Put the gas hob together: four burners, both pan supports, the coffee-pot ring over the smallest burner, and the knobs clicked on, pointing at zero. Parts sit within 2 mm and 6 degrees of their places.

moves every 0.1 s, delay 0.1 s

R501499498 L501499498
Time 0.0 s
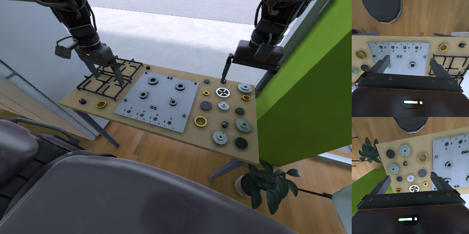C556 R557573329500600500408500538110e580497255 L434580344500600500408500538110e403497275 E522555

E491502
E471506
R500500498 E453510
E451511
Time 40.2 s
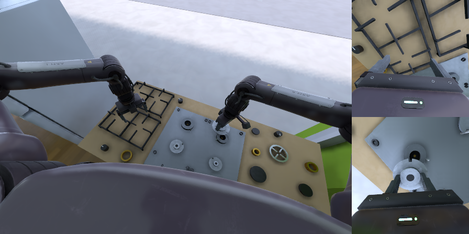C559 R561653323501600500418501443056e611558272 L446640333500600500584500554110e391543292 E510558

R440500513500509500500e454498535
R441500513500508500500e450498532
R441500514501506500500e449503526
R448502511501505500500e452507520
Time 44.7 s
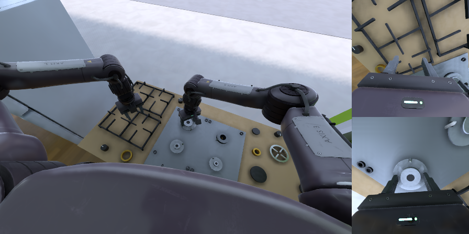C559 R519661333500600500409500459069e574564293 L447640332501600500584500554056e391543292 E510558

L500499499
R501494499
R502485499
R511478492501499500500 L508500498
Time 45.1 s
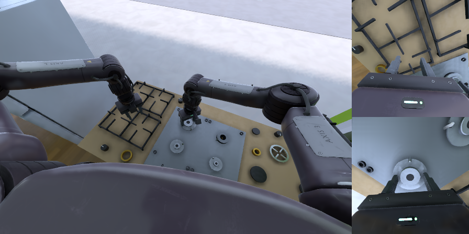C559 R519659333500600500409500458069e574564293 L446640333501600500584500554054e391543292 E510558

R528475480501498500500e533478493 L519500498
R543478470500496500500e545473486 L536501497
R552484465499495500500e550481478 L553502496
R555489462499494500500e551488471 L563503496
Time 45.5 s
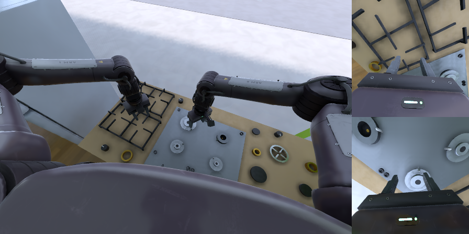C559 R533650324501600501411501454069e589555289 L458641332501600500584500554054e397543297 E510558

R555491462500493500500e551489464 L565503497
R554493462500492500500e547491459 L565504496
R553494461499492500500 L564504495
R553495462500493500500 L565504496501500500500
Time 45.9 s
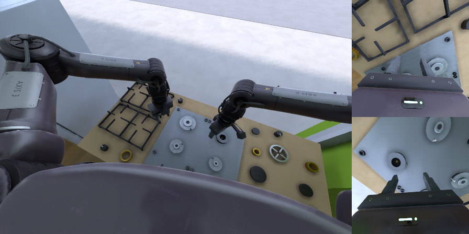C559 R556646308500600501417500445069e611550273 L486642331500600500584500554054e417544310 E510558

R553498462500493500500 L564506496
R554499462500493500500 L565506496
R554499462499493499500 L564506496e564508500
R550500464499494499500 L560507496e565498494
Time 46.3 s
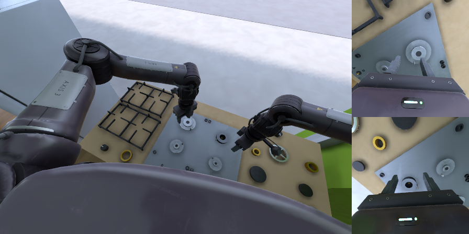C559 R580646291499600501423500436069e627549246 L515645330500600500584500555054e444549316 E510558

R544502468500496500500 L553507497e559500490
R534502475500497500500 L541507498e547507489
R523503482500498499500 L526508498
R512503491500499499500 L513505500
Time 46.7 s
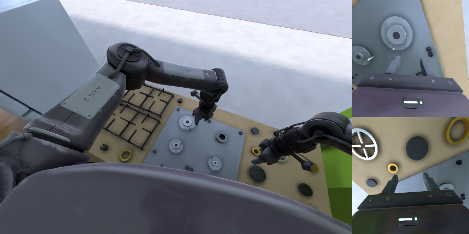C559 R598647279499600501428500431069e630551218 L537649329499600500584500555054e471551312 E510558

hold
R499499499
hold
L499499498
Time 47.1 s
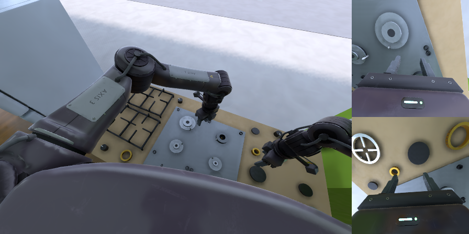C559 R600647277500600501428500431069e631551216 L539650329500600500584500554054e473551311 E510558

hold
hold
R497499500 L497500499
hold
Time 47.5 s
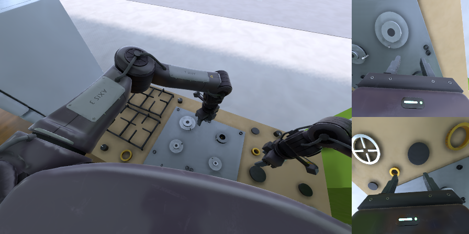C559 R599647278500600501428500431069e630551216 L539650329500600500584500554054e472551311 E510558

hold
hold
hold
B500498496
B500491485
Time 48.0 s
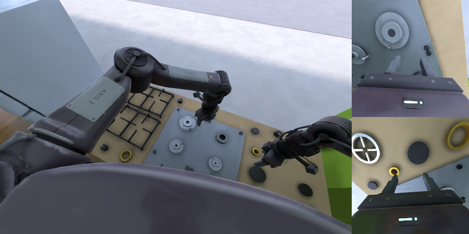C559 R599647278500600501428500431069e631551216 L538650329500600500584500554054e473551311 E510558

B499482469
B498473453
B497467442
B496463435
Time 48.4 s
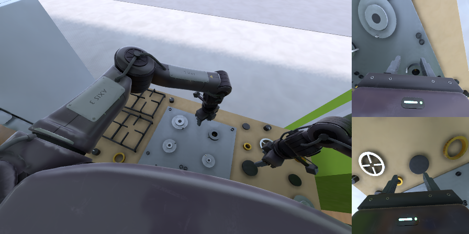C559 R600647277500600500428501431069e633551215 L539650329501600500584500554054e475551310 E510558

B495462433
B496464435
B497468442
B497474453
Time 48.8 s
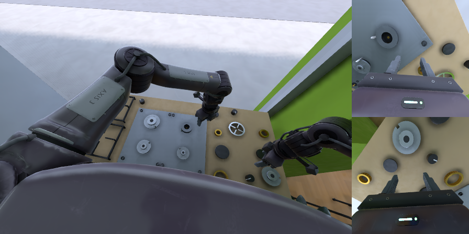C559 R599648277499600501428500431069e629551216 L538650329500600500584500554054e471551311 E510558

B498482467
B499491483
hold
hold
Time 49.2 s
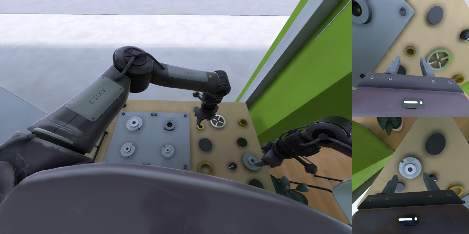C559 R598648278499600501428500431069e629551217 L537650330500600500584500554054e470551312 E510558

hold
hold
hold
hold
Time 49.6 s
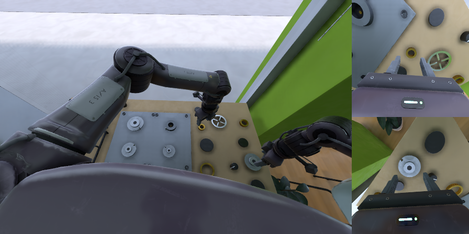C559 R599647278500600501428500431069e631551216 L539650329500600500584500554054e473551311 E510558

hold
hold
L498501499
R499499499 L499511499
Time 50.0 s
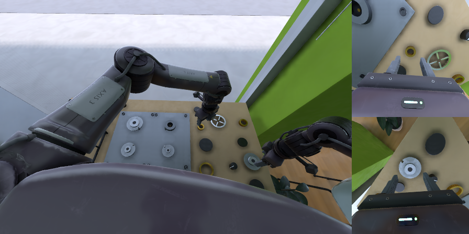C559 R599647278500600501428500431069e630551216 L538650329500600500584500554054e472551311 E510558

L500522499
L501528499
L500529499
L498526499
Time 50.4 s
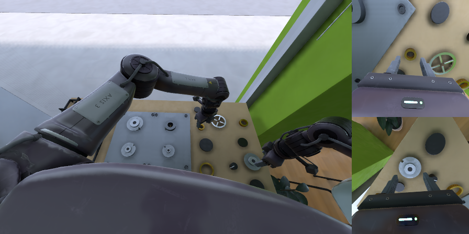C559 R599647278500600501428500431069e630551216 L539659329500600500584500554054e475557310 E510558

L498519499
L498509499
hold
hold
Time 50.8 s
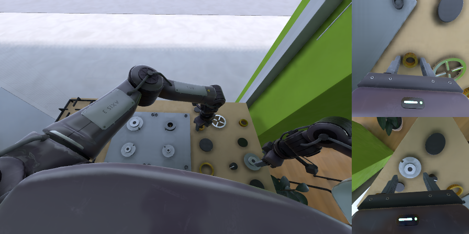C559 R599647278500600501428500431069e630551216 L539668329500600500584500554054e477562308 E510558

R499499499500500500490 L499499499500500500480
hold
hold
hold
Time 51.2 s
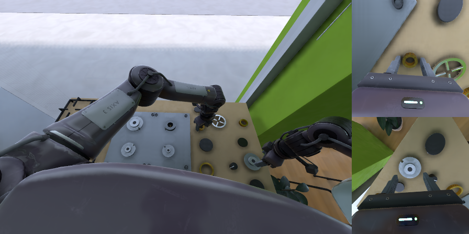C559 R599647278500600501428500431062e630551216 L539668329500600500584500554054e477562308 E510558

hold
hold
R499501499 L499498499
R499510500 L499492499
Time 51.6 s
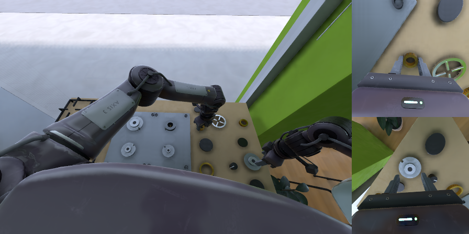C559 R599647278500600501428500431059e630551216 L539668329500600500584500554039e477562308 E510558

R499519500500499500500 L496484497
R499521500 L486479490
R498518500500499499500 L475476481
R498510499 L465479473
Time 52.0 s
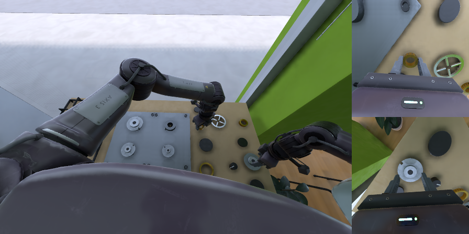C559 R599656278500600500428500430059e630552219 L535661326500600500584500554040e472559310 E510558

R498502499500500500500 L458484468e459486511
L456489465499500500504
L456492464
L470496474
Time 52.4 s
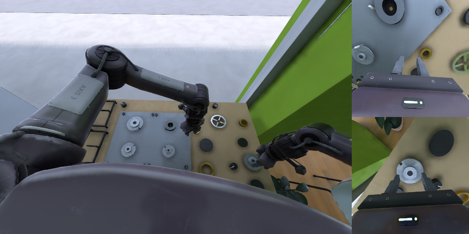C559 R599658278500600500429500430059e631552221 L518655312500600500584499555034e454553316 E510558

L488498490
hold
hold
L504500503500492500520
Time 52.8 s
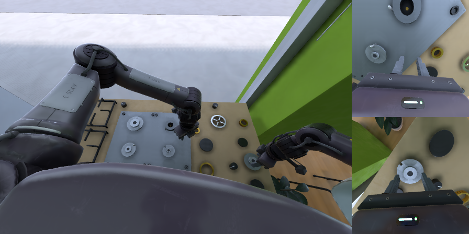C559 R600658278500600500429500430059e631552221 L512654308500600500584500555034e447552316 E510558

L510501508500482500500
L518502514500470500500
L524504518500461500500
L524507519500461500500
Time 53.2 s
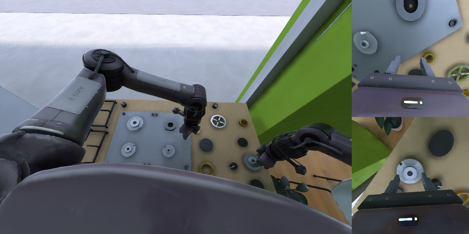C559 R600658278500600500429500430059e631552221 L519655313500600500560500580054e450555316 E510558

L521509517500466500500
L514510512501476500500
L508510506501485500500
L502506502500493500500
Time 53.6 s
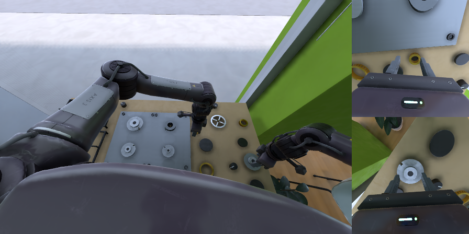C559 R599658278500600500429500430059e630552221 L527659320499600500519500598054e458562314 E510558

hold
hold
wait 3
L499499500
hold
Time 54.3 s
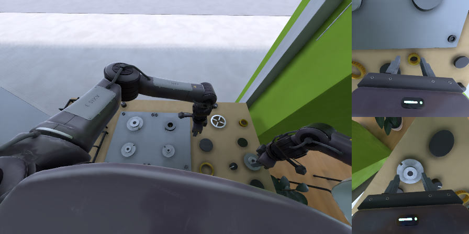C559 R599658278500600500429500430059e631552221 L527660320499600499515501599054e460563313 E510558

hold
hold
L502495502501501499500
L506492505501503499500
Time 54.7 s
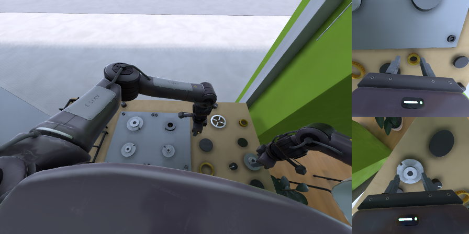C559 R599658278500600500429500430059e631552221 L528660321499600500516500599054e460563313 E510558

L506497505500503500500
L504504504500502500500
L502505502
hold
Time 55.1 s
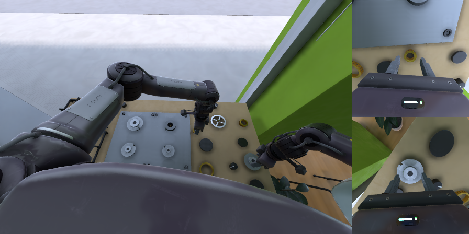C559 R599658278500600500429500430059e631552221 L530660323500600500519500598054e462563313 E510558

hold
hold
L498507499
L499514499e506506497
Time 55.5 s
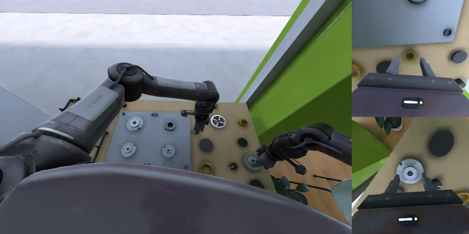C559 R599658278500600500429500430059e631552221 L531660323500600500519500598054e463563313 E510558

L499517498e508506497
L499515499
L499509499
hold
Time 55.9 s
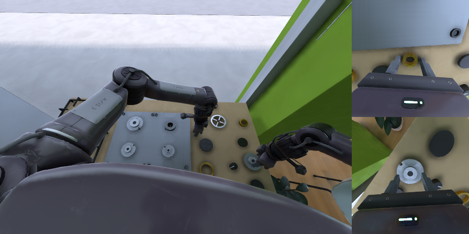C559 R599657278500600500429500430059e631552221 L530667323500600500519500598054e465565312 E510558

hold
hold
L499499499500501500480
hold
hold
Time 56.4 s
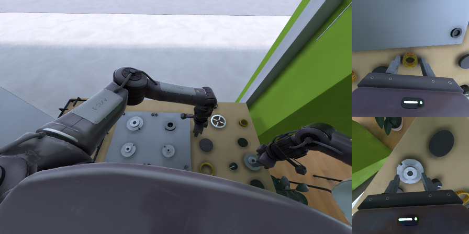C559 R599657278500600500429500430059e631552221 L531668323500600500520500598054e465566312 E510558

hold
hold
hold
hold
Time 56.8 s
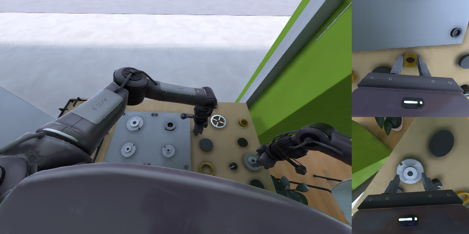C559 R599657278500600500429500430059e631552221 L531668323500600500520500598039e465566312 E510558

hold
L499495499
R500500500 L498488499
R501500500 L492480494
L481475484
L468475475
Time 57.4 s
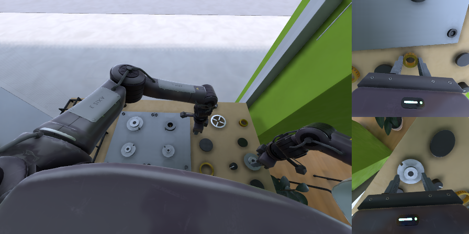C559 R600658278500600500429500430059e630552221 L529663322500600500520500598039e462563313 E510558

L459481469e462490506
L455486466e465484504
L454491464e465484502
L454496463e465492499
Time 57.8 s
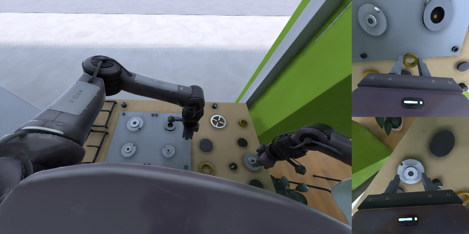C559 R600658278500600500429500430059e631552222 L514655310500600501520499598039e446558316 E510558

L454499463
L460503468
L470508476
L482508486
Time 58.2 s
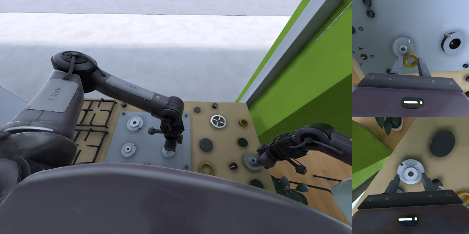C559 R600658278500600500429500430059e631552221 L495654295500600500520499598039e430556315 E510558

L493505494
L499502498500501501500
hold
L499500499500500500500
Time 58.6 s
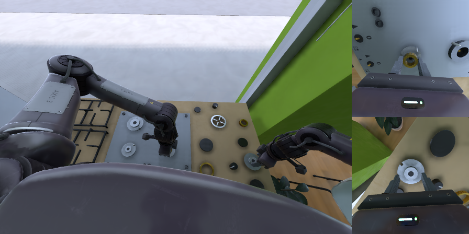C559 R600658278500600500429500430059e631552221 L490657291500600500521500598039e427558314 E510558

hold
hold
hold
L499499500
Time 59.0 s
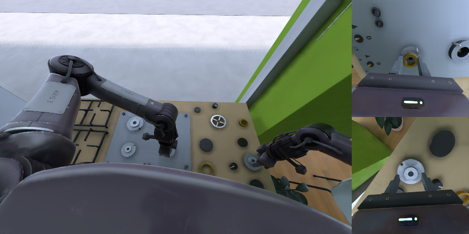C559 R600658278500600500429500430059e631552221 L490657291500600500521500598039e427558314 E510558

R499503499 L499501500
R497510498 L499503500
R497514498 L499506500
R498513499 L499509500
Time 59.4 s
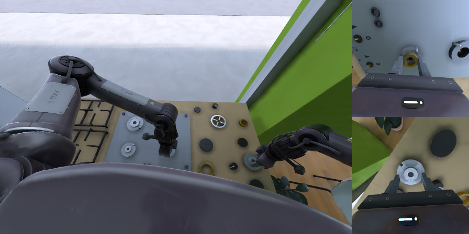C559 R600660278500600500429500430059e631553223 L490658291500600500521500598039e427558314 E510558

R499509499 L499509499
L499505499
L499502499
hold
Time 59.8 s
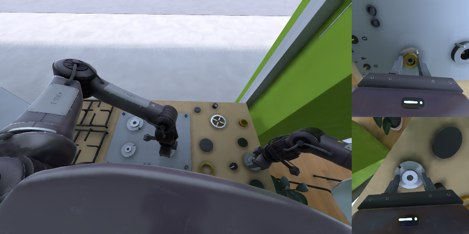C559 R600664278500600500429500430059e631553224 L490661291499600500521500598039e428560313 E510558

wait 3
R499499499500500500480 L499501499500500500540
L499501499500500500540
L499501499500500499540
L499501499500500499540
